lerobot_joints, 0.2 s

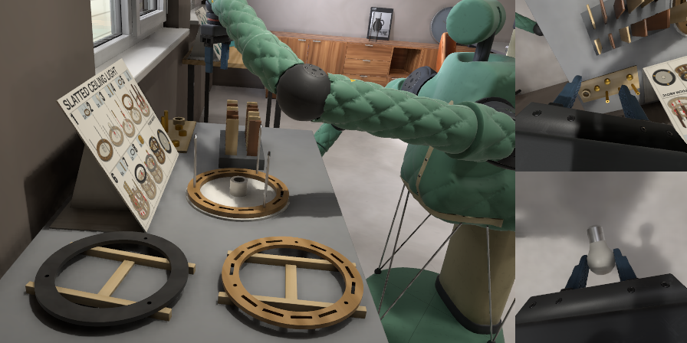R joints 30 62 -83 86 -122 28 2, 546 -508 102, 21 15 -97, 57 -82 -1, 43. L joints 100 11 -74 80 97 -109 37, 790 -131 992, 0 0 -100, 56 83 0, 67. Torso joints 385. Camera 791 1214 1259, -10 -91 -41, -99 8 8
{"right_j1.pos": 29.5, "right_j2.pos": 62.0, "right_j3.pos": -82.8, "right_j4.pos": 85.8, "right_j5.pos": -122.3, "right_j6.pos": 28.2, "right_j7.pos": 2.0, "right_grip.pos": 39, "left_j1.pos": 100.2, "left_j2.pos": 10.8, "left_j3.pos": -74.1, "left_j4.pos": 79.9, "left_j5.pos": 96.9, "left_j6.pos": -108.8, "left_j7.pos": 37.3, "left_grip.pos": 61, "t1.pos": 384.7}

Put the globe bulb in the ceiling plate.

{"right_j1.pos": 29.5, "right_j2.pos": 62.0, "right_j3.pos": -82.8, "right_j4.pos": 85.7, "right_j5.pos": -122.2, "right_j6.pos": 28.1, "right_j7.pos": 1.9, "right_grip.pos": 35, "left_j1.pos": 100.0, "left_j2.pos": 10.9, "left_j3.pos": -74.2, "left_j4.pos": 80.2, "left_j5.pos": 96.8, "left_j6.pos": -108.7, "left_j7.pos": 37.4, "left_grip.pos": 61, "t1.pos": 387.3}
